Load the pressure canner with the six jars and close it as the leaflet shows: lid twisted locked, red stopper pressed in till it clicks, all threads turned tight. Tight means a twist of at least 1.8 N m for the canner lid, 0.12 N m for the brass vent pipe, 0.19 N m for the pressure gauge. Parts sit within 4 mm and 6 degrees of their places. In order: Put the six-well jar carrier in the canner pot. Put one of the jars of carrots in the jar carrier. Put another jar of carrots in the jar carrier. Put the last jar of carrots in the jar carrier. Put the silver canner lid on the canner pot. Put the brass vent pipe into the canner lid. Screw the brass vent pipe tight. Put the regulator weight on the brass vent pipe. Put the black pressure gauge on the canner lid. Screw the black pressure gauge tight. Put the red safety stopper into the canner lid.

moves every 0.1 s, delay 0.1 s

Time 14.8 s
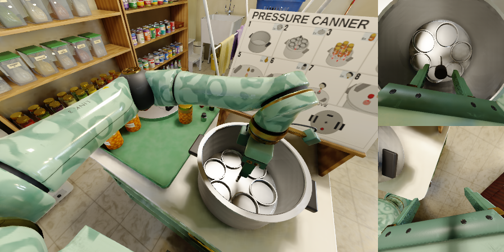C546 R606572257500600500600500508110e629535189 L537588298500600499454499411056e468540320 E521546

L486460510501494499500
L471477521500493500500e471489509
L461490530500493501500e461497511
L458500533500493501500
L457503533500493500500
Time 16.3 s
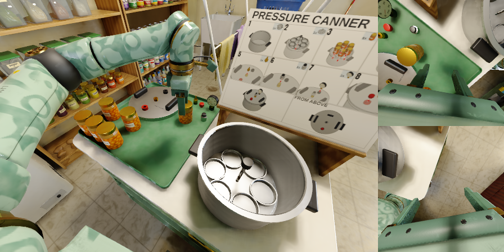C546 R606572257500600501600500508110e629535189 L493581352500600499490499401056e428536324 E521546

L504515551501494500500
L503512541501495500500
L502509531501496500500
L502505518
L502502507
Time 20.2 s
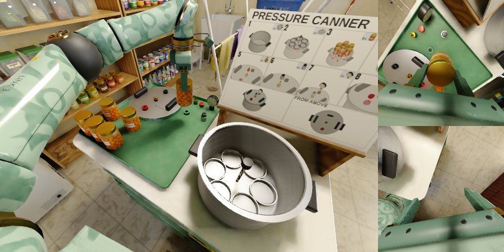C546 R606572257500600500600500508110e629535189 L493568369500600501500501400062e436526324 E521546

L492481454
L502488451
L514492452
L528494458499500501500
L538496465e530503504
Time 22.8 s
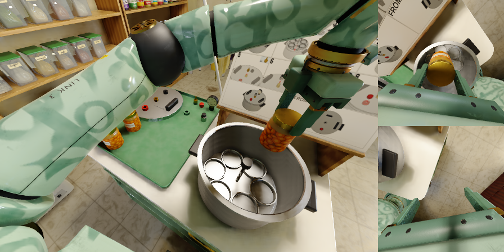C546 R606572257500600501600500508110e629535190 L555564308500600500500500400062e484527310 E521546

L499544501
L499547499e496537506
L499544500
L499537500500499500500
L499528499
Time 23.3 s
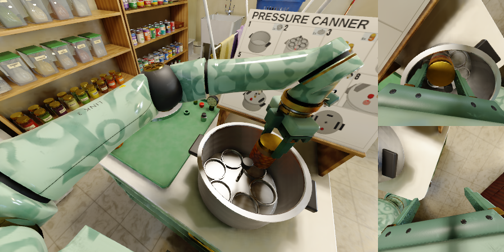C546 R606572257500600501600500508110e629535189 L555588308500600500500500400062e482543312 E521546

L499519499
L499515499
L500513500
L500511499
L499506499
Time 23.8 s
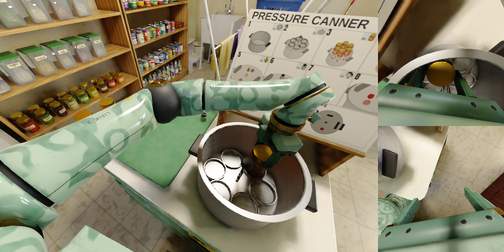C546 R606572257500600501600500508110e629535189 L555598308501600500501500400062e482549312 E521546

hold
hold
L500499500500500500500
hold
hold
hold
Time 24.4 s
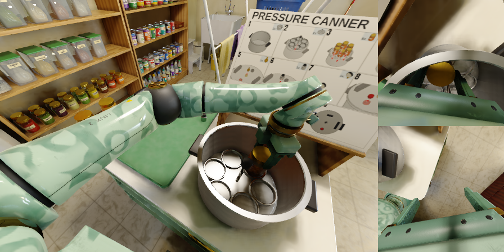C546 R606572257500600501600500508110e629535189 L555599308501600500501500400062e482549312 E521546

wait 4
L500498499500500500510
L500499499500500500508
hold
L499500500
hold
L499491500
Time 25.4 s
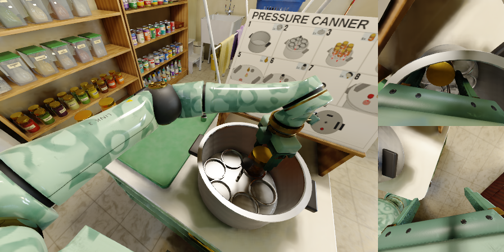C546 R606572257500600501600500508110e629535190 L555599308501600500501500400070e482549312 E521546

L499478499
L499463498
L499452498
L492452502
L479462508
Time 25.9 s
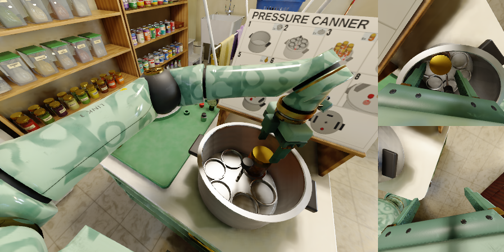C546 R606572257500600501600500508110e629535190 L554582308501600500501500400070e481536313 E521546

L465479515e468491517
L455494521e457502521
L450504523e452507520
L448507522e450507517
L448507522e450506513
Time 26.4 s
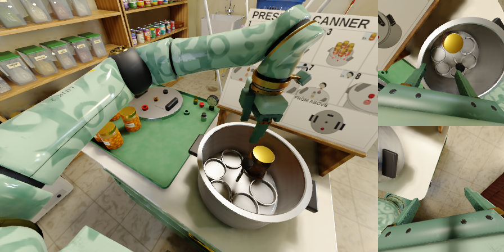C546 R606572257500600501600500508110e629535189 L534575317501600500501500400070e459535323 E521546

L448507522e450505509
L449507522e450504505
L448508522e451504502
L448507522e451504498
L449507522e453503495
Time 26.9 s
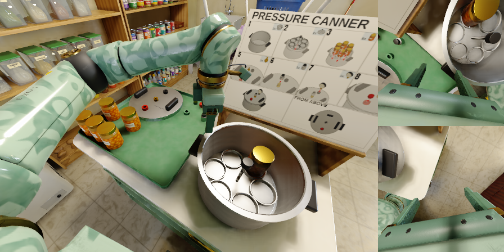C546 R606572257500600501600500508110e629535189 L507579329501600500501500400070e432538325 E521546

L449507522e454502492
L449508522e456502490
L449507522e458501487
L449506522e460501485
L449505522e464501484
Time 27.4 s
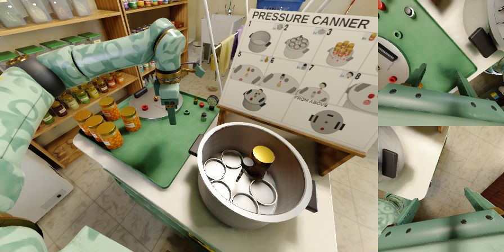C546 R606572257500600501600500508110e629535189 L480583342501600500501500400070e408539319 E521546

L450506522500499501500
L450507522
L449507522
L450505521
L451505521
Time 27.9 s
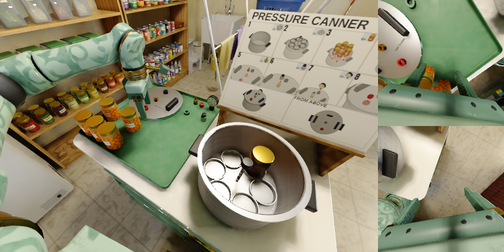C546 R606572257500600501600500508110e629535189 L453586354500600500501500400070e393540310 E521546

L458505518
L468504514
L480502509
hold
L499500500
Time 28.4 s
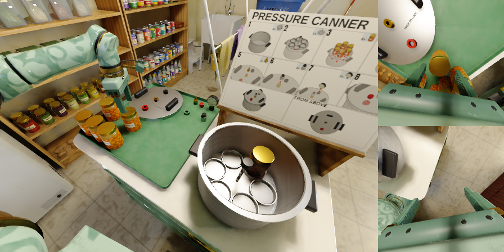C546 R606572257500600501600500508110e629535189 L435589362500600500501500400070e388540306 E521546

hold
L500500500501500500512
L500507500
L499518500
L499525500
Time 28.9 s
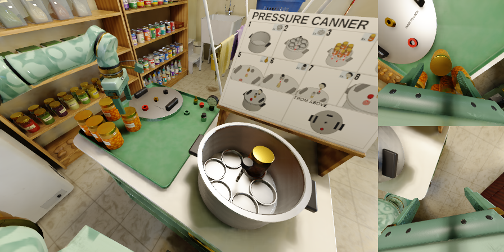C546 R606572257500600501600500508110e629535190 L435591362500600501501501400082e388541306 E521546

L499525500
L500517500
L500508500
hold
hold
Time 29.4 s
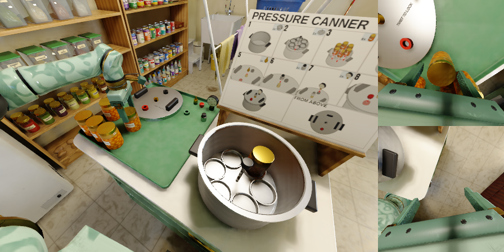C546 R606572257500600501600500508110e629535190 L435600362500600501501501400082e388544306 E521546

L500499499500500500460
L500499499500500500460
L500499499500500500460
L500499500500500500490
L500499500500500500490
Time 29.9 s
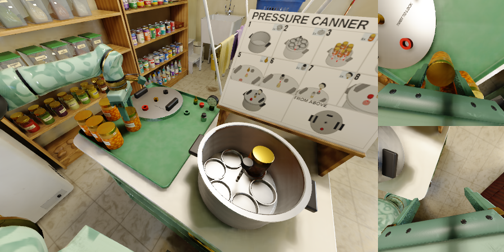C546 R606572257500600500600500508110e629535189 L435600362500600501501501400062e388544306 E521546

L500491500500500500490
L500479499
L500465499500502500500
L500455499500504500500
L501450499500505499500
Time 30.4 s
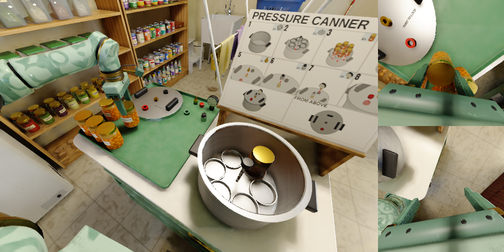C546 R606572257500600500600500508110e629535189 L435588362500600500499500400062e388539306 E521546

L503447498500507499500
L512451492500508500500
L525459485500508500500
L535472478500508500500
L542484474500508500500
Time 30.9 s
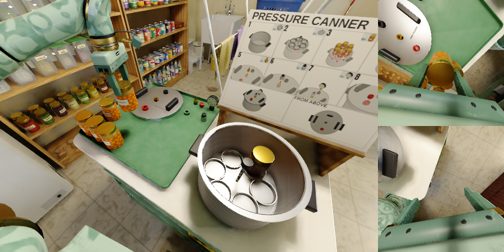C546 R606572257500600500600500508110e629535189 L444566356500600500485500401062e392530309 E521546

L545492472500507500500
L546495472500507500500
L545496472500507500500
L546496472500507500500
L546496472500507500500
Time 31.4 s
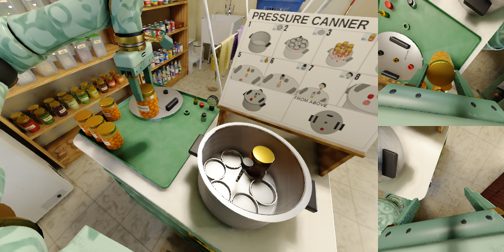C546 R606572257500600500600500508110e629535189 L468563342500600501472500404062e403528315 E521546

L546496472500507500500
L545496472500507500500
L545496472499507499500
L546496471499507499500
L545496472500506500500e543500509
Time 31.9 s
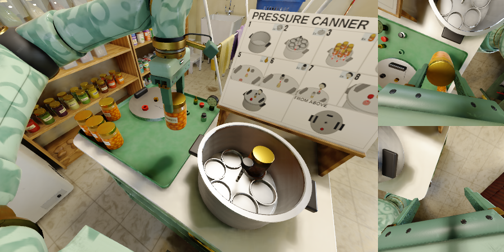C546 R606572257500600500600500508110e629535189 L493562327500600500460500408062e423527322 E521546

L546496472500507500500e547501507
L547496472500507500500
L547496472500507499500
L546496472500507499500
L545496472500507499500
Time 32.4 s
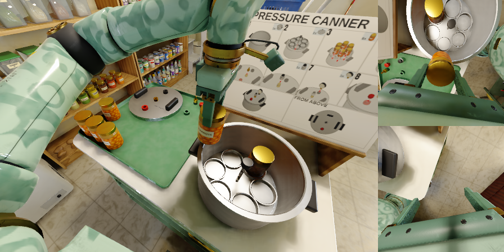C546 R606572257500600500600500508110e629535189 L517560312500600500449500414062e448525323 E521546

L545496472500507500500
L546495472500507499500e549496486
L546495472501506499500e547498483
L545496473501506499500
L545497473500507499500
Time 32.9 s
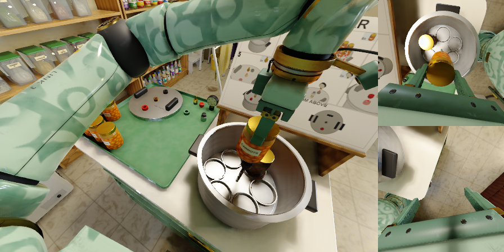C546 R606572257500600500600500508110e629535189 L542559297500600500439500421062e474522315 E521546

L538497477500506499500
L529497482500504499500
L518497489500503499500
hold
hold
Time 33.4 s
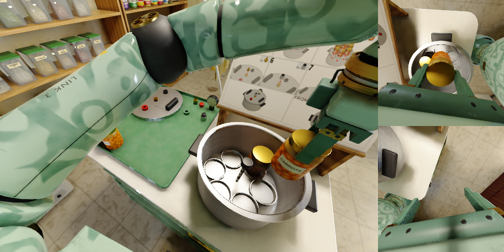C546 R606572257500600500600500508110e629535190 L555558289500600500433500426062e486520306 E521546

hold
hold
hold
L501513499
L501529499
L500540499
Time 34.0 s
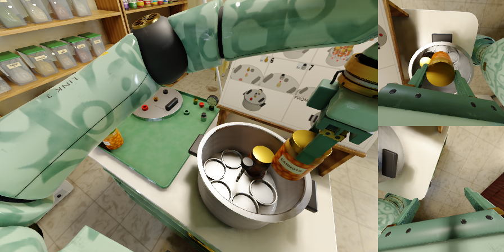C546 R606572257500600501600500508110e629535190 L555562289501600500433500426062e486525308 E521546

L500545500e499535507
L500547499
L499545499
L499537499
L499529499
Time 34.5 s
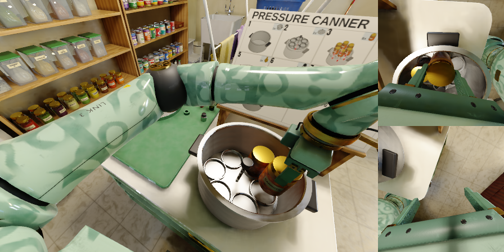C546 R606572257500600501600500508110e629535189 L555587288501600500433500426062e486542310 E521546

L499520500
L499515500
L499513500
L500511499
L500506499
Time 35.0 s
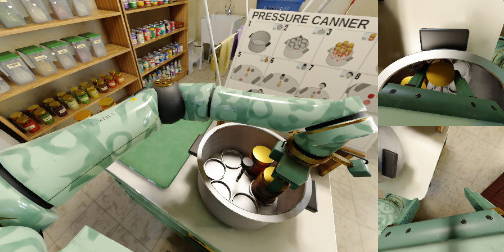C546 R606572257500600501600500508110e629535189 L555598288501600500433500426062e485547310 E521546

hold
hold
hold
L500499500500500500500
hold
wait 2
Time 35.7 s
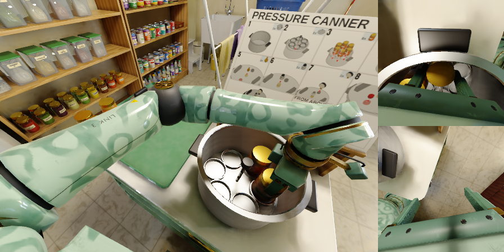C546 R606572257500600501600500508110e629535190 L555598288501600500433501426062e485547310 E521546

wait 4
L500499500500500500510
L500499500500500500508
hold
L499500499
L499497499
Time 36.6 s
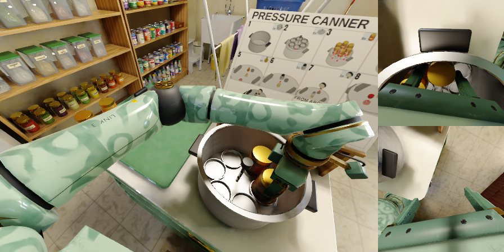C546 R606572257500600501600500508110e629535189 L555598288501600500433501426070e485547310 E521546

L499485499
L499470499500498500500
L499456499500493500500
L497450500500485500500
L486455504500476500500
